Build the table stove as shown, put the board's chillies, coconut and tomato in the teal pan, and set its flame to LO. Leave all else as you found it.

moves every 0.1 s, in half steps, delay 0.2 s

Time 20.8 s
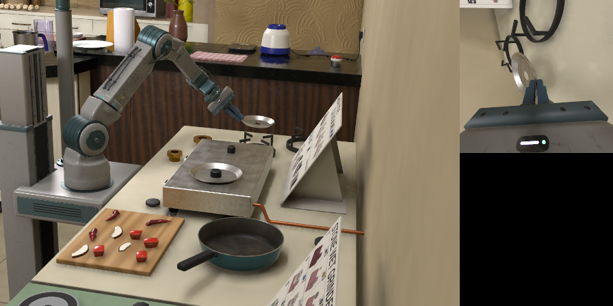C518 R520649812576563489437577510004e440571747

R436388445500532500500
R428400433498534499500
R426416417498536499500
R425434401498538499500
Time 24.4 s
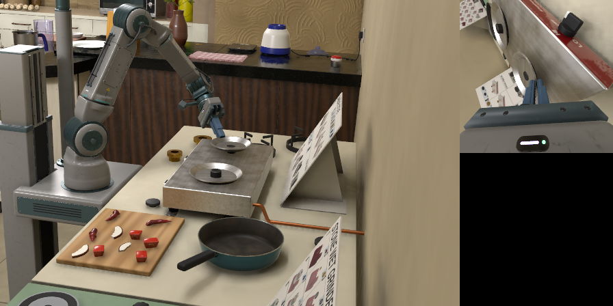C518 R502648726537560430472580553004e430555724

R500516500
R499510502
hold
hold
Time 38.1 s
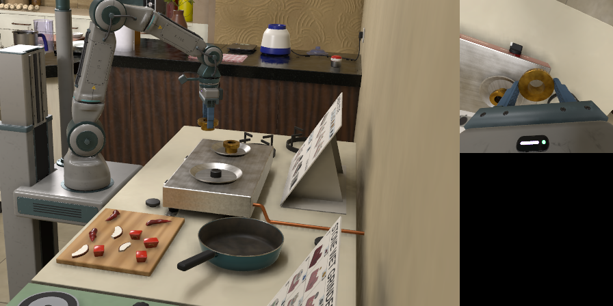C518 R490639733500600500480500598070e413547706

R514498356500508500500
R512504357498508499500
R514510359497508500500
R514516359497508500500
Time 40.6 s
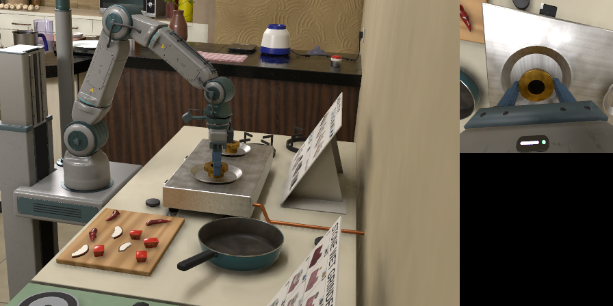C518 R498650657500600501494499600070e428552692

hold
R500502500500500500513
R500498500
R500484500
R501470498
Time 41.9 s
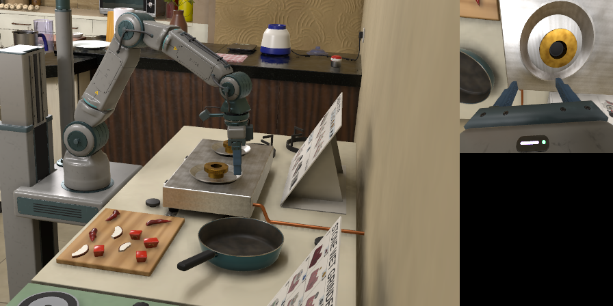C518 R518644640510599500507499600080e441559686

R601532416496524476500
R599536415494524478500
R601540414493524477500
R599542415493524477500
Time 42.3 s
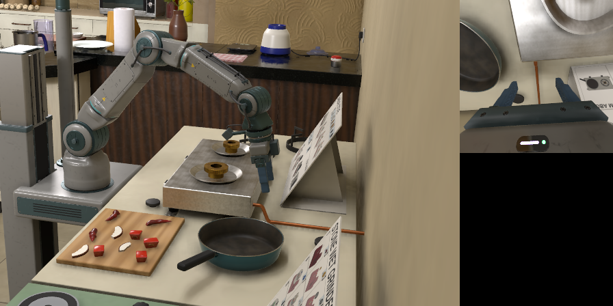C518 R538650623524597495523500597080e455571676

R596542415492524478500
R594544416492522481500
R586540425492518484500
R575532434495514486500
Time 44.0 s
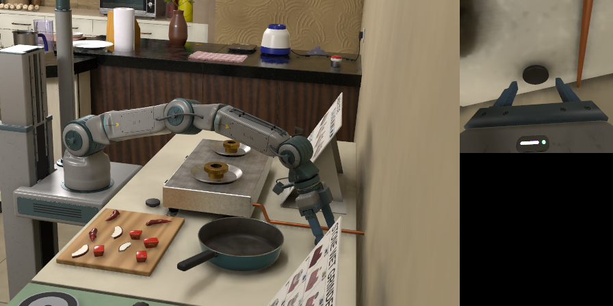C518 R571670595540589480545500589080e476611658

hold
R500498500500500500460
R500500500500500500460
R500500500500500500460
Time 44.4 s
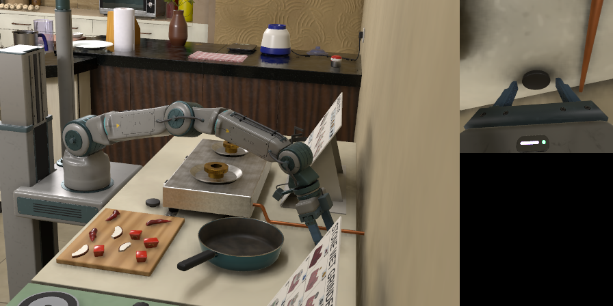C518 R571673595541589480545500589080e476612658

R499500502500500500490
R499500502499500502490
R500500500499500502490
hold
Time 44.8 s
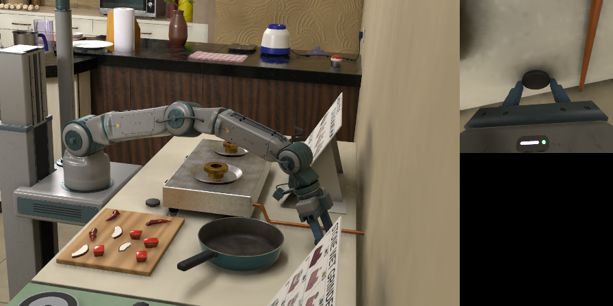C518 R571673595541589480545499589057e476612658

hold
hold
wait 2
R500486500
R496468502
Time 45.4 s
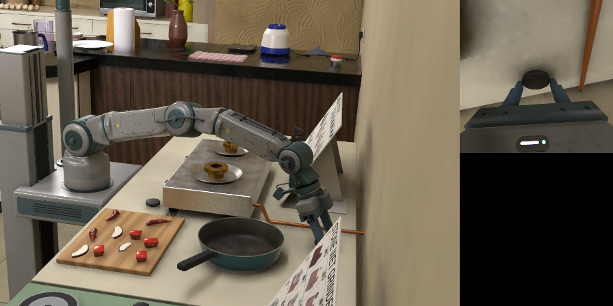C518 R571673595540589480545500589057e476613658

R483448515
R464440530500504500500
R441432553500506500500
R423430567500508500500e449360582
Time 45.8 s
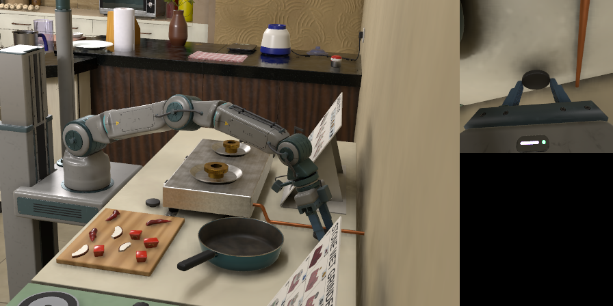C518 R569666597540589479546500589057e475608659

R411432575500508500500
R408440578500510500500
R406448579502512501500
R404452580500512503500
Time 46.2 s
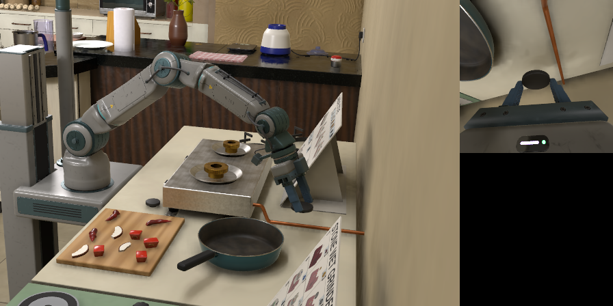C518 R551652612540589476551500586057e461575678

R404458580500512503500
R403462582500512503500
R400468582502512501500
R399476584502510501500
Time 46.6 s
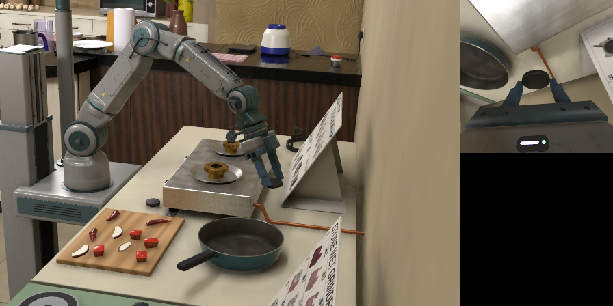C518 R534644626538589474557500582057e448562689

R401484585500510500500
R402490583499510502500
R410498577500508503500
R424504565502508501500
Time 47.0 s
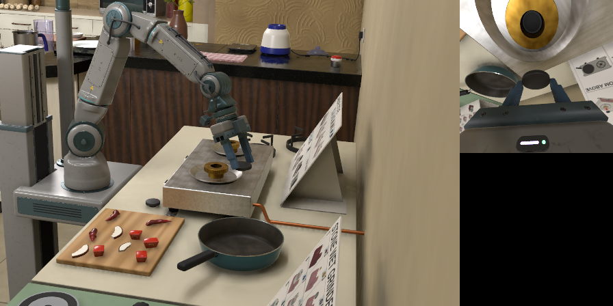C518 R512639645536589471564500577057e421549700

R446508547
R465506529
R485504513
R496500505
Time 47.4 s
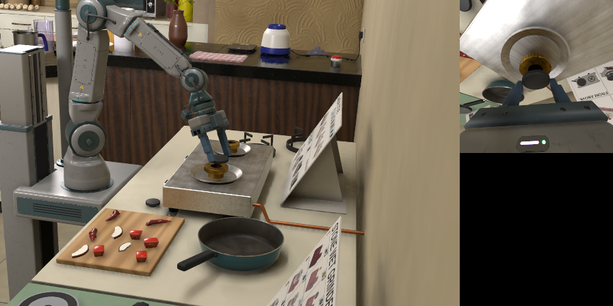C518 R499641655534589470566500575057e406546698

hold
hold
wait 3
R501506498
R501514498
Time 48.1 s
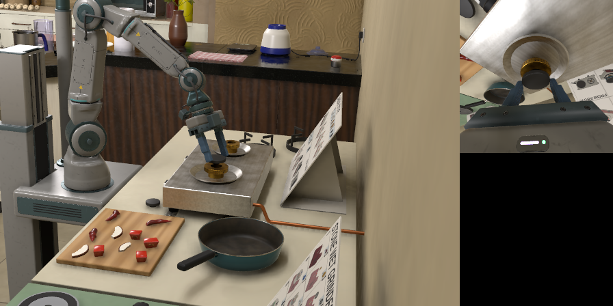C518 R499641656534589470566500575057e405546698

R501516498
R500514500498500499500
R500512500
R500512500
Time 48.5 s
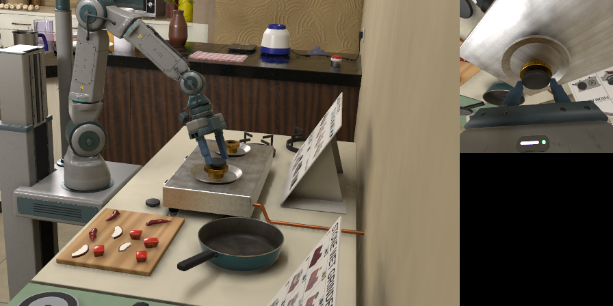C518 R499644656534589470567500575057e408546699

hold
R500502500
hold
hold
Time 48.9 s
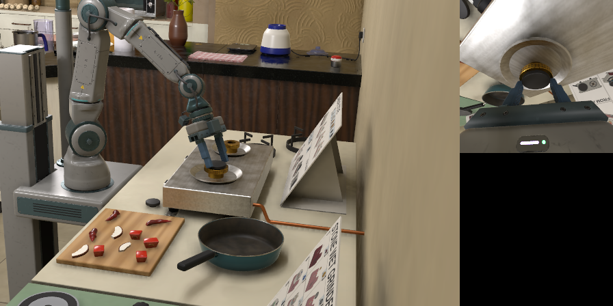C518 R499645656535589469566500575057e408546699

R500502500500500500514
R500498500
R500484500
R496470499500500503500
R475468496507496513500
R451478495515492527494
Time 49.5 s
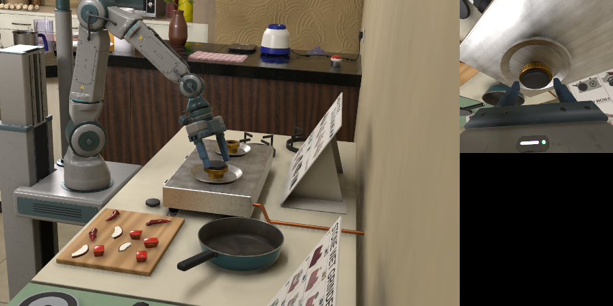C518 R499643656535589470566500575071e406546698

R419492490523484538500
R395504489527478544500
R377516485526468538500
R371530480518464529500
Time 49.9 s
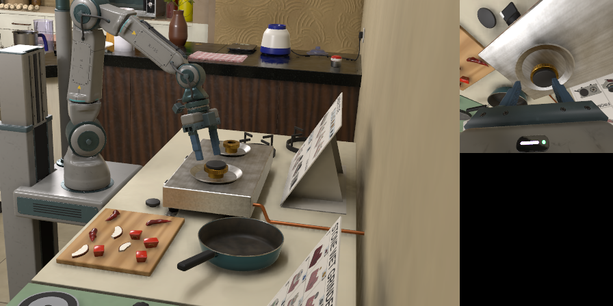C518 R490640655521595479562503579065e403546697

R376552480509460517500
R394574480504462511500
R424590487504466508500
R453590491505474507500
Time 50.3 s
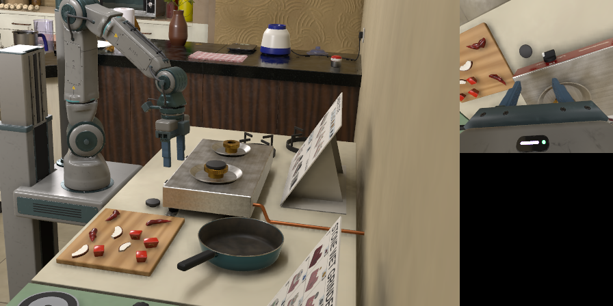C518 R465645651504600495540503591065e396546694

R477572497505484507500
R490546500505492504500
R497522500502496501500
hold
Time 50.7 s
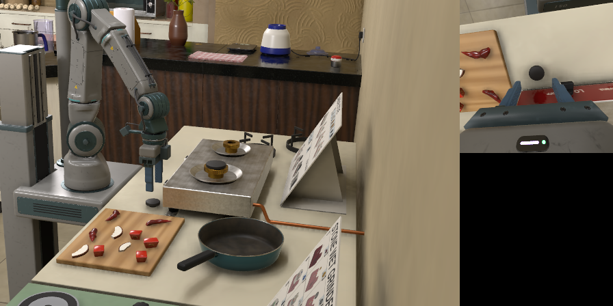C518 R454663649500600500522500598065e407546695

hold
hold
hold
R499520502e528504509
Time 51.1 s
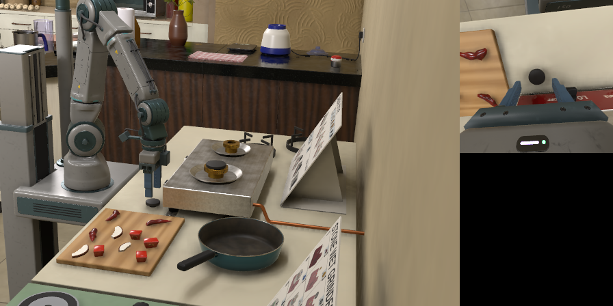C518 R454665649500600500520500598065e408547695

R498538503
R499546502
R498538499
R497524500
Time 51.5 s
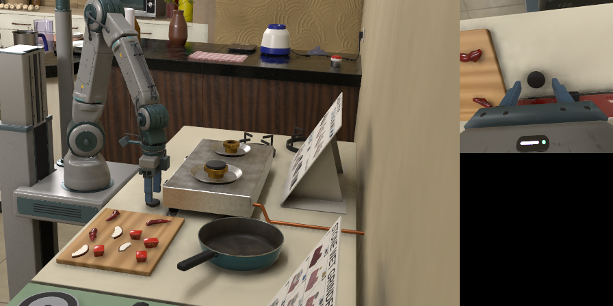C518 R453670650500600500521500598065e413547697

R499510502
hold
R501500498500500500460
R500500500500500500460
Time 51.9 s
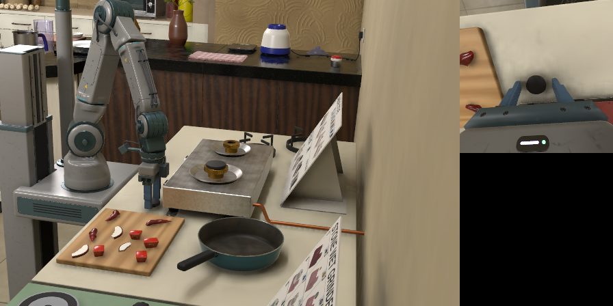C518 R453674650500600500521500598065e420549697

R500500500500500500460
R500498500500500500490
R500498500500500500490
R500500500500500500490
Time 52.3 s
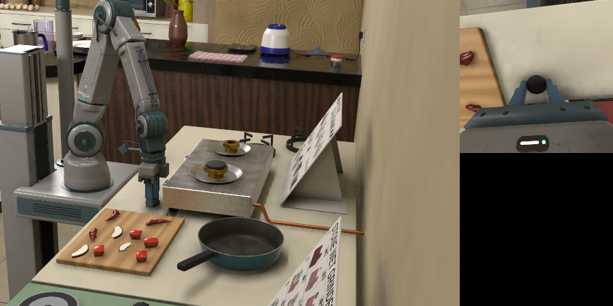C518 R453674650500600500521500598040e420549697

hold
hold
hold
hold
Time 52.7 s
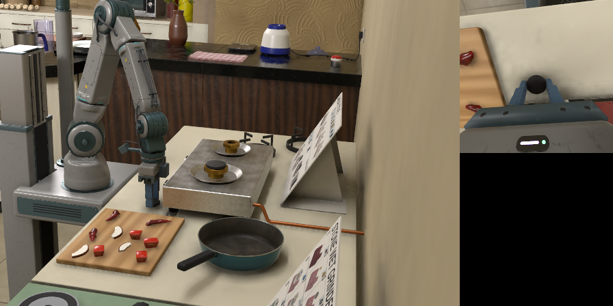C518 R453674650500600500521500598040e420549697

hold
R500478500
R502454501
R505418504
R508394509
R515376517
R523374528
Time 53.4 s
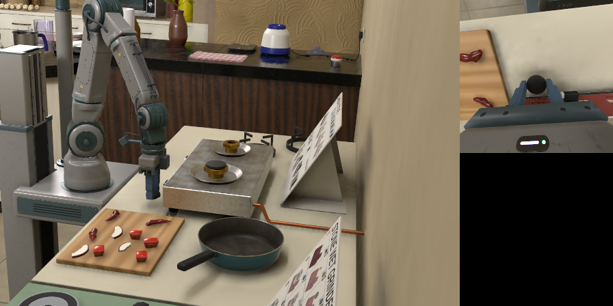C518 R454663650500600500521500598040e400546694

R543384549
R561402568
R578432586
R586458598
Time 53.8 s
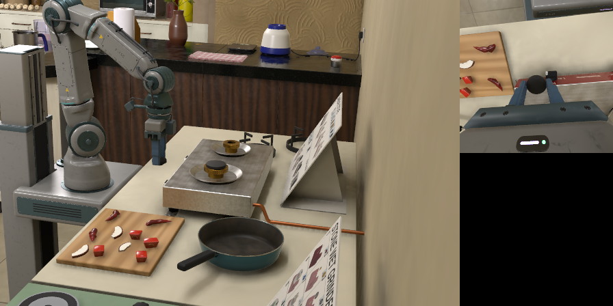C518 R460639657500600499521501598040e385547689

R591486604
R593502605
R593516605
R593524605
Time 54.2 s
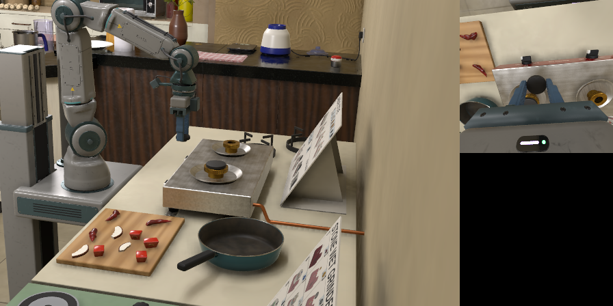C518 R475631674499600499521501598040e393546693

R592530603
R589534600
R583534592
R571530581
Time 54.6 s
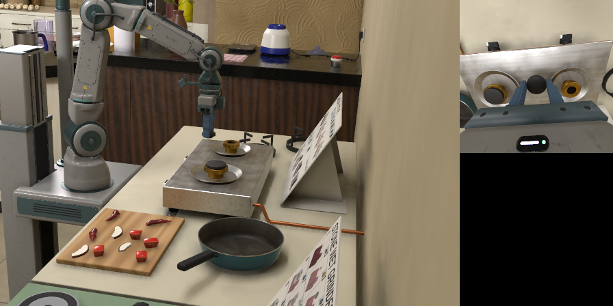C518 R495636697499600499521501598040e416548706

R553522559e549518541
R533514536
R515506517
R506502505501500498500
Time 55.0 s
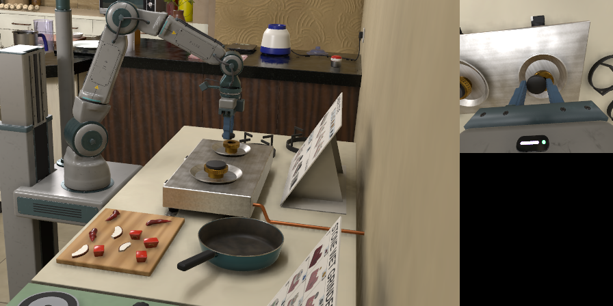C518 R507641711499600499521501598040e425551713

hold
R498500499
hold
hold
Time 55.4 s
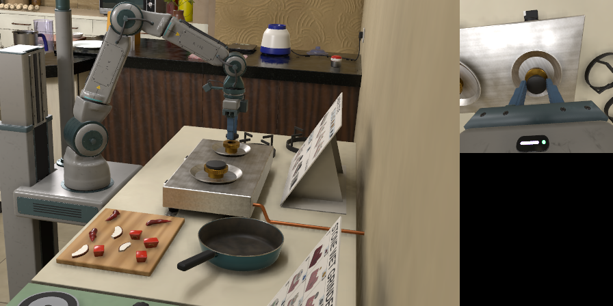C518 R510642713500600500521500598040e427552715

hold
R500506500502500504500
R500510500503500510500
R500514500503500510500
R498514499501500508500
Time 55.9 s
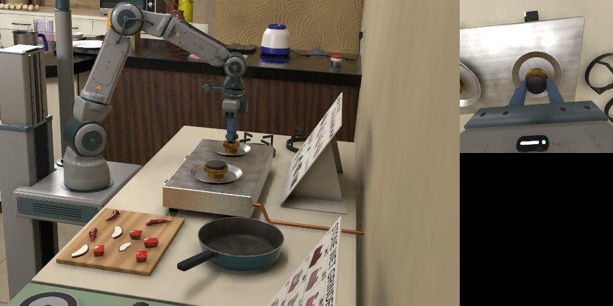C518 R509643713498600501521500598040e428552715

R498512499
R500512500
R500512500
R500510500
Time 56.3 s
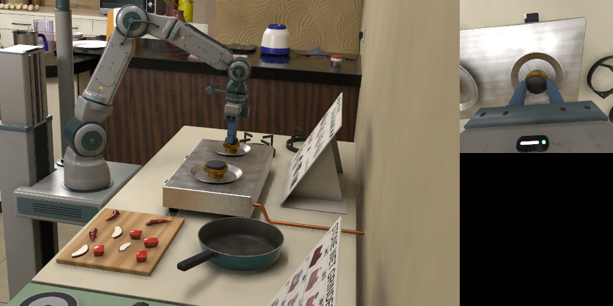C518 R509646713493600501521500598040e432554716

hold
hold
R500504500500500500515
R500498500
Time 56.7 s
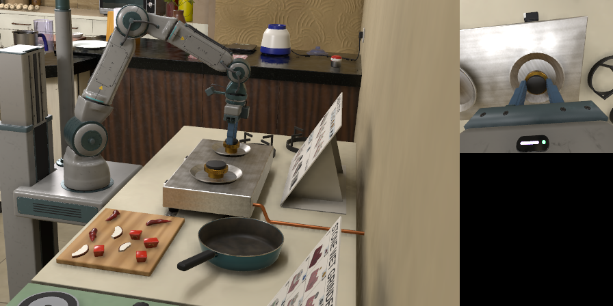C518 R509646713494600501521500598040e432554716

R500484500
R500468503500498500500
R507466521500492500500
R513474548500484500500
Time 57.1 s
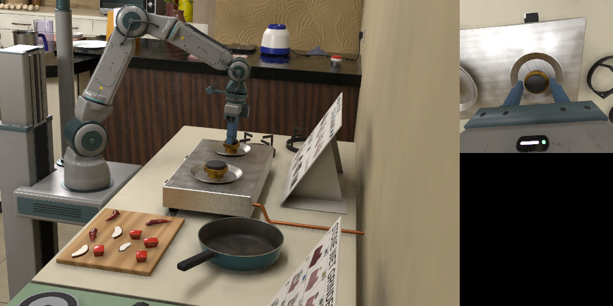C518 R509643713494600501520500598055e431553715

R523488584500470497500
R531498610500458497473
R535510624501448496500
R537518628501444496500
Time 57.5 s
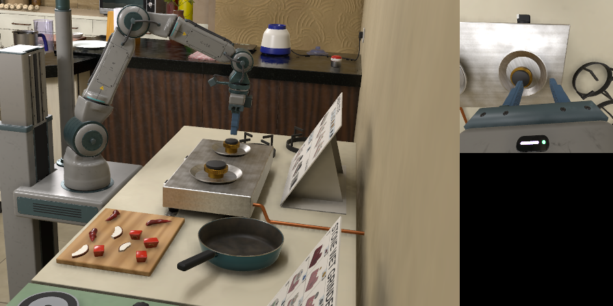C518 R513640728495600500501500600045e433555720

R536526627502442494500e537534554
R534532623502444494500
R529540609501452496500
R525544588502464497500
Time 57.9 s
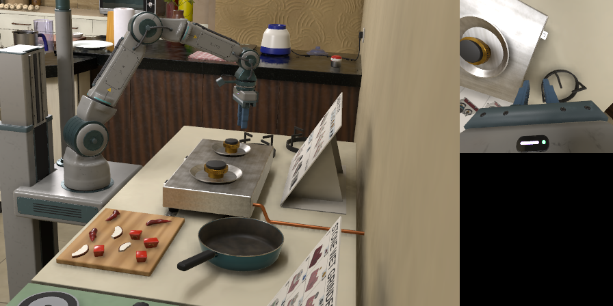C518 R520644751498600499467500594028e439560727

R518538562502476497500
R510526536501486498500
R503512515
hold
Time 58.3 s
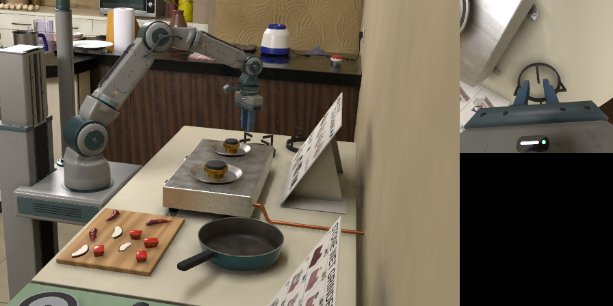C518 R524652767500600500446500584028e446567736

hold
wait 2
R501510498
R503524500
R503538500
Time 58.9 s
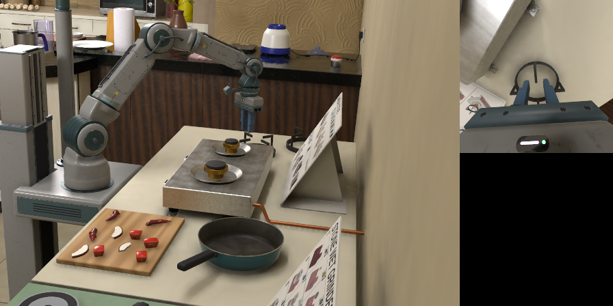C518 R525653768500600500445500583028e446569737

R500544500500502500500
R500536500
R500526500
hold
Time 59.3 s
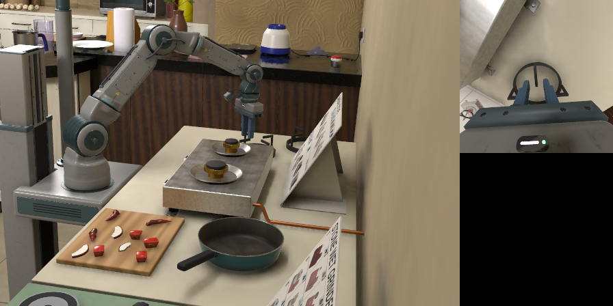C518 R525659768500600500445500584028e448570738

hold
R500500500
R500500500500500500472
hold
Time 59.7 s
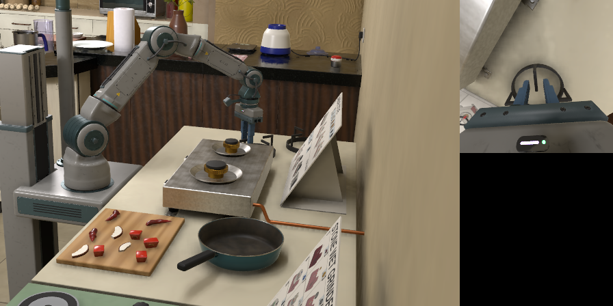C518 R525663768500600500445500584028e449571738

hold
hold
hold
hold
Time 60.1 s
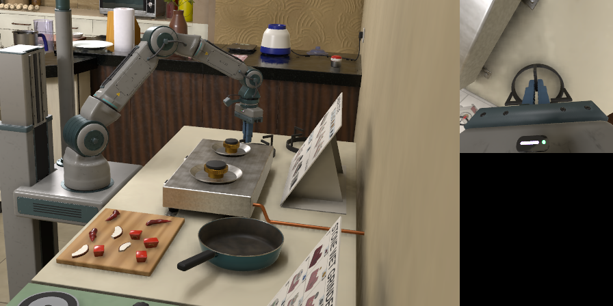C518 R525663768500600500445500584006e449571738

R500480500
R498458496
R492424478
R484402455
R475390432
R467396416
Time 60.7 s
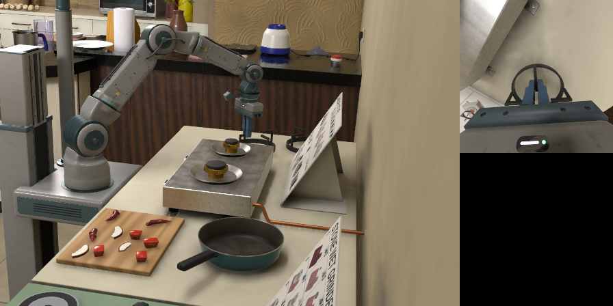C518 R524653766499600499445500584006e445566734

R461408404
R459418397
R455432389
R454444383
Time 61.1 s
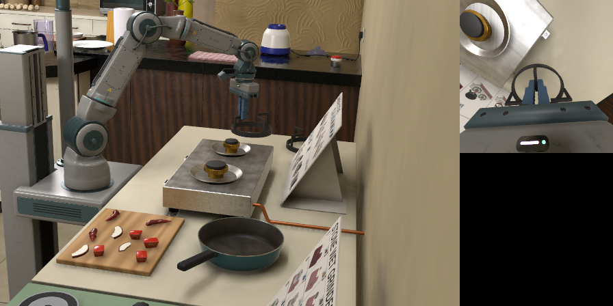C518 R518635751500600500445500584006e436558725

R451462378
R452478376
R455502386
R463520405
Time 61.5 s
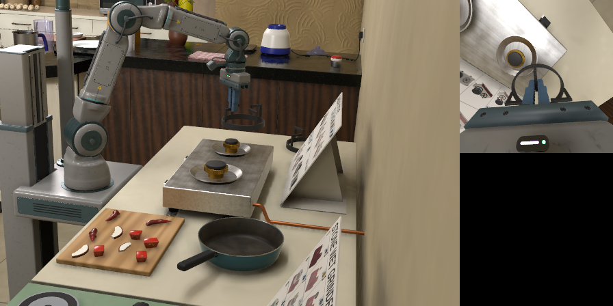C518 R509624728500600500445500584006e424551713

R474536439
R486544469
R496544489
R500536497
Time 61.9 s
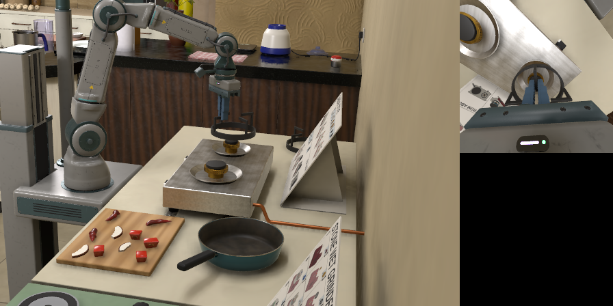C518 R501629708499600500445500584006e416548706

R500518500
hold
R500498500
hold
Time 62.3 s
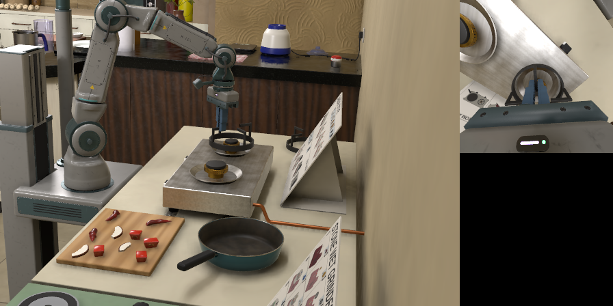C518 R501635707499600500445500584006e418548706

hold
R500500500501500498500
R500504500501500496500
R500508500
R499508502
R499510502
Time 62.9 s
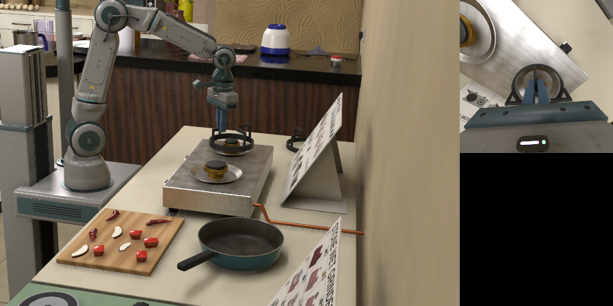C518 R501636707501600500445500584006e417548706

R499510502
R500510500
R500510500
R500510500
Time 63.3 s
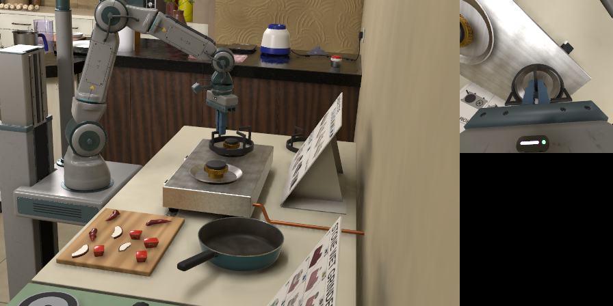C518 R500638708501600500445501584006e418548706

R500508500
R500508500
R500510500e501502508
hold
